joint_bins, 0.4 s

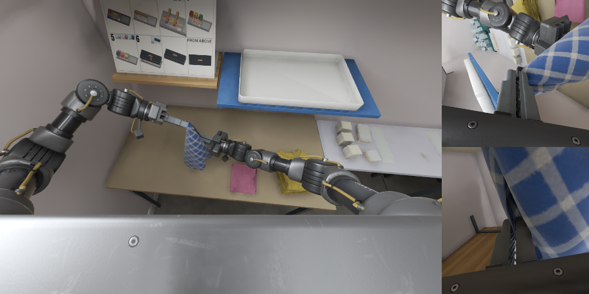R joints 37 12 -83 64 9 18 42, 549 98 959, 42 90 -10, -91 42 0, 4. L joints 44 39 -41 94 -71 20 97, 497 134 1126, -8 -89 -44, 50 35 -79, 2. Torso joints 941. Base. Head 0 60. Camera 117 0 1620, 50 0 -87, 0 -100 0

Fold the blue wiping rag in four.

124 121 128 107 130 142 126 16 128 128 128 128 128 128 128 11 128 128 128 128 128 128
